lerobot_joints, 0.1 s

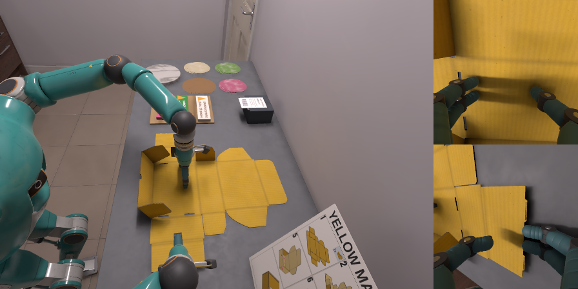R joints 87 94 -54 99 -58 70 -62, 522 -298 828, 6 50 -87, -7 -86 -50, 37, tips 0 -24 129, 12 29 134, -12 29 134. L joints 135 35 -98 70 -69 79 -36, 583 -8 819, 0 1 -100, -11 -99 -1, 74, tips 0 45 145, 12 -47 146, -12 -47 146. Torso joints 316. Base. Camera 495 -587 1537, 23 68 -69, 97 -25 8
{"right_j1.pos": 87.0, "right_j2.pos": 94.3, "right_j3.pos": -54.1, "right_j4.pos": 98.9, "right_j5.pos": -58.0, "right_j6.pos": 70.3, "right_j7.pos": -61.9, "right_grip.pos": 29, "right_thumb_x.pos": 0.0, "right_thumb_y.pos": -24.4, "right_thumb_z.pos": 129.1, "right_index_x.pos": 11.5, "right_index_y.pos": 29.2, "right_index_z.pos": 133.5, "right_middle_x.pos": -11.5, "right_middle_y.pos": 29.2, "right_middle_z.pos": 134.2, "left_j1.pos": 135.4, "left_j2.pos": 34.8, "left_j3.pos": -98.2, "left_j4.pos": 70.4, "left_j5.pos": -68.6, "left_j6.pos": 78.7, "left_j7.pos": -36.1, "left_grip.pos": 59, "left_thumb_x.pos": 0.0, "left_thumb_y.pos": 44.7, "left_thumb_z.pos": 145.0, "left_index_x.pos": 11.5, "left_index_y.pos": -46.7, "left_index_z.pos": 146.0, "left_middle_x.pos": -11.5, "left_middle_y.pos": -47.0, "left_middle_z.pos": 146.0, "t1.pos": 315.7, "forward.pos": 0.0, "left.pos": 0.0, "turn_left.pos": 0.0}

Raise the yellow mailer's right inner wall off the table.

{"right_j1.pos": 88.5, "right_j2.pos": 94.4, "right_j3.pos": -52.9, "right_j4.pos": 100.8, "right_j5.pos": -58.4, "right_j6.pos": 69.7, "right_j7.pos": -59.5, "right_grip.pos": 16, "right_thumb_x.pos": 0.0, "right_thumb_y.pos": -24.3, "right_thumb_z.pos": 129.2, "right_index_x.pos": 11.5, "right_index_y.pos": 21.2, "right_index_z.pos": 131.5, "right_middle_x.pos": -11.5, "right_middle_y.pos": 21.2, "right_middle_z.pos": 131.2, "left_j1.pos": 134.3, "left_j2.pos": 34.6, "left_j3.pos": -98.5, "left_j4.pos": 70.4, "left_j5.pos": -68.9, "left_j6.pos": 77.6, "left_j7.pos": -36.3, "left_grip.pos": 59, "left_thumb_x.pos": 0.0, "left_thumb_y.pos": 45.0, "left_thumb_z.pos": 146.2, "left_index_x.pos": 11.5, "left_index_y.pos": -45.3, "left_index_z.pos": 146.2, "left_middle_x.pos": -11.5, "left_middle_y.pos": -45.3, "left_middle_z.pos": 147.0, "t1.pos": 315.3, "forward.pos": -0.1, "left.pos": 0.0, "turn_left.pos": 0.0}
